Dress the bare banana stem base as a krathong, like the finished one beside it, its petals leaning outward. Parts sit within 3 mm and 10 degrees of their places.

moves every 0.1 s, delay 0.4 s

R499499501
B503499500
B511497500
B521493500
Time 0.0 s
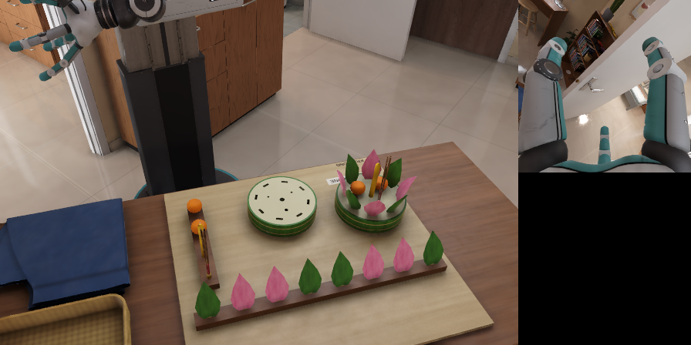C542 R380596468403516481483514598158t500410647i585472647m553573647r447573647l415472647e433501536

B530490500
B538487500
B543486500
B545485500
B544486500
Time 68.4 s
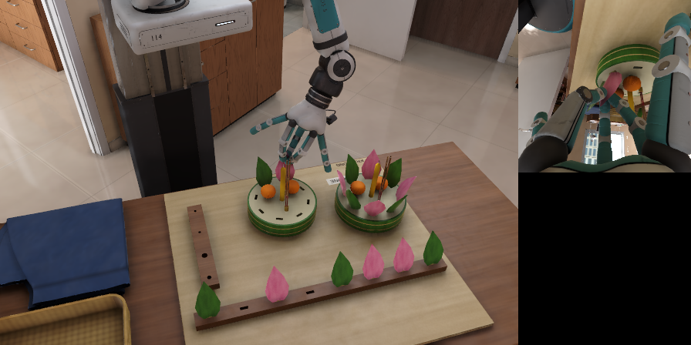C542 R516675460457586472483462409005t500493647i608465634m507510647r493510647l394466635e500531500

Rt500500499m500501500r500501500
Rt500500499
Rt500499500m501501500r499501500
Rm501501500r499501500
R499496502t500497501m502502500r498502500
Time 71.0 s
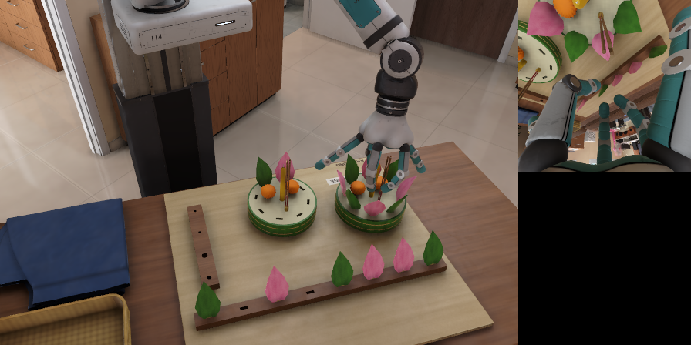C542 R563658409493595469514471405031t500476647i612464629m514519647r486519647l387464629e499546483

R504518496494495498500
R500507500
hold
hold
hold
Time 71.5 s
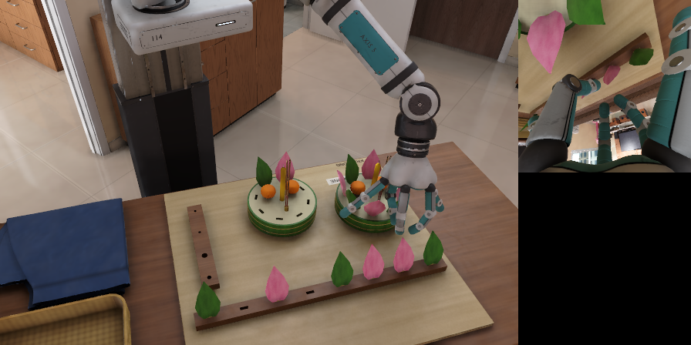C542 R573674400498590457525459412031t500476647i612464629m514519647r486519647l387464629e504564481

R500506497500501500500t500504500m497496500r502497500
R502513494499502500500t500506500m496495500r503496500
R501516494r503496500
R501512495500501500500t500506500m496495499r504496500
R499507497r504496500
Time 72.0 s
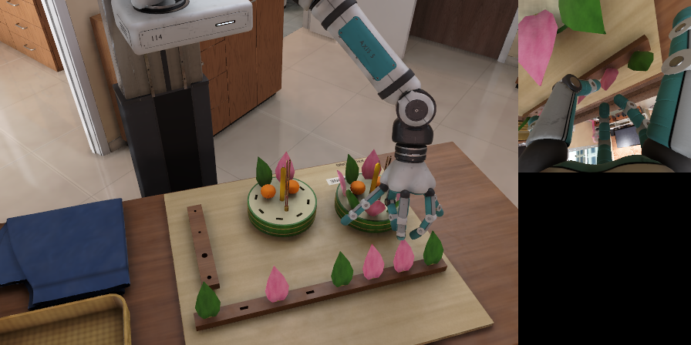C542 R573675400498590456525458413030t500477647i612464629m514519647r486518647l387464629e504566481

R499504498t500504498i500500501m497496498r502497498l501500500
Rt500502500i501500500m499499500r501498500l500499500
Rr501499500
Rl497499497
Rl498500498
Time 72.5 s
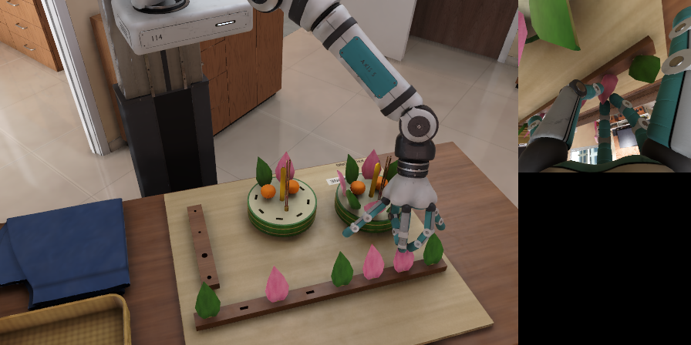C542 R574681397497590456523458412014t500485647i613463629m509512646r491513647l387464630e505576480

hold
Rl498500498
R498498501l497499497
hold
hold
hold
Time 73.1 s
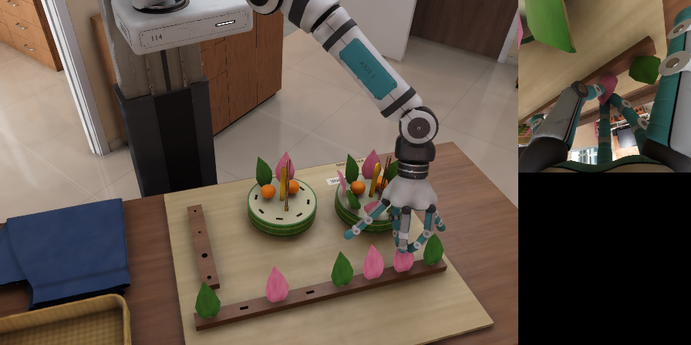C542 R574682397497590456523458412013t500486647i613464629m509512647r492512647l390464632e505576480

Rt500504500m498498500r502497500
hold
Rt500504499m498497499r502497499
Rt500505499m498496499r503496498
Rt500506497m497496498r503496497
Rt500505498r503496497
Rt500506497m496496497r503495497
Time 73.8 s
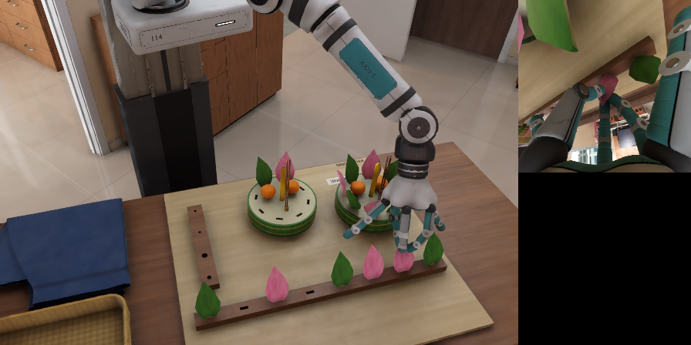C542 R574682397497590456523458412008t500489647i613464629m508511647r493510647l388464630e505576480

Rt500506498
hold
Rt500507497
Rt500508496
Rt500508495
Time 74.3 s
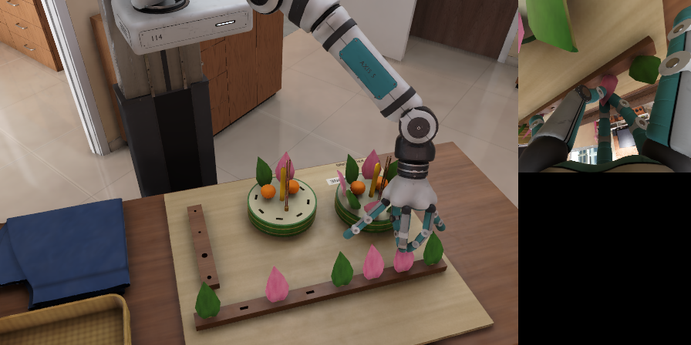C542 R574682397497590456523458412005t500491647i613464629m507509647r493509646l388464630e505576480

R498497501
R498492501
R498485500
R498477500
R498473501
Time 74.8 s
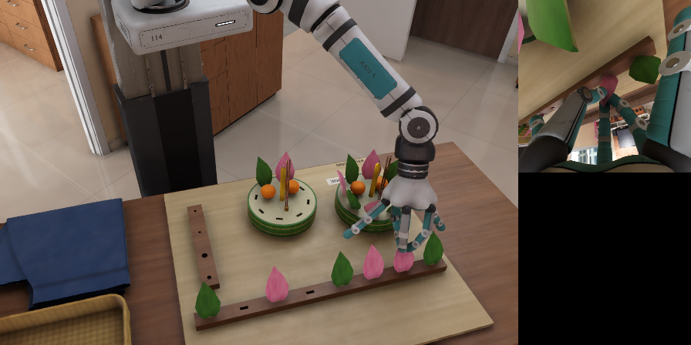C542 R574681397497590456523458412005t500493647i613464629m507510647r493510647l388464630e505576480

R498481501
hold
hold
hold
R501493498501496500500
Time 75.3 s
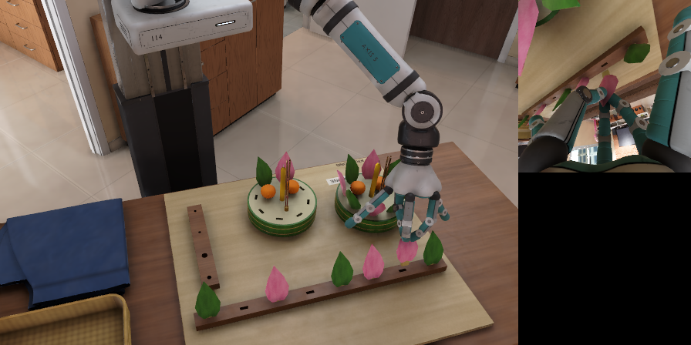C542 R574671397497590456523457412005t500493647i613464629m507510647r493509647l388464630e504567480

R503486495502491501500
R503481492502486501500
R502480491502483500500
R500480491503482500500
R499481493503482501500
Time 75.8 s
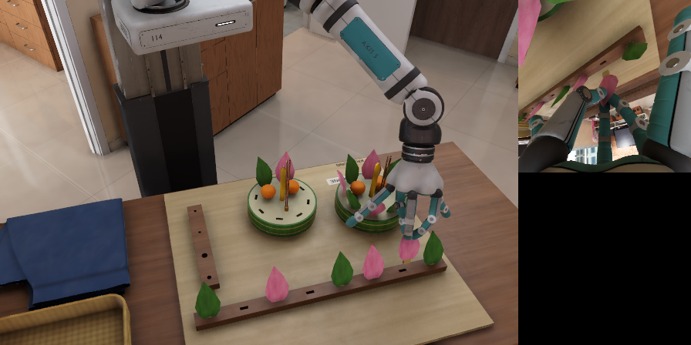C542 R575669396499590457529459414005t500493647i613464629m507510647r493509647l388464630e503566480

R497483496502482501500
R495484497501481500500
R492487499501481500500
R490489500502482501500
R489491502502482501500
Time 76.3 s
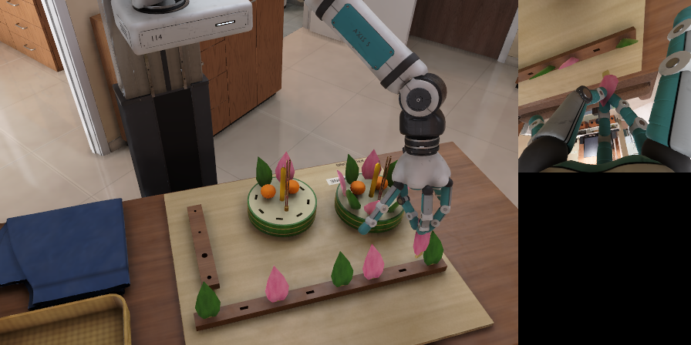C542 R576659391513592464560463429005t500493647i613464629m507510647r493509647l388464630e499559477

R487492503502481501500
R485494504501481501500
R484495505501481500500
R483496505501481500500
R482497506501481501500
